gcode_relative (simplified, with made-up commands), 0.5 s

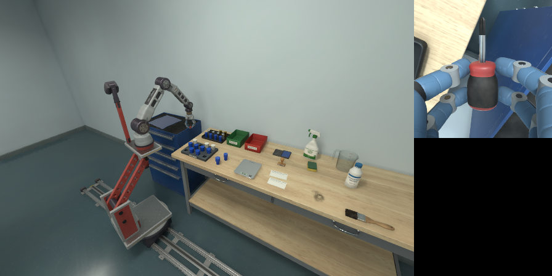R 734 19 139, 1 1 -100, -61 79 0, 23, tips 18 -19 146, 18 20 145, -18 21 146, -18 -22 146. Base. Camera -400 -1455 984, 60 64 -48, 71 -70 -5

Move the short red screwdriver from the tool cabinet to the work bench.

G91 G1 X18.3 Y-130.3 Z0.1 A-0.1 B0.1 C-8.9 S8.0
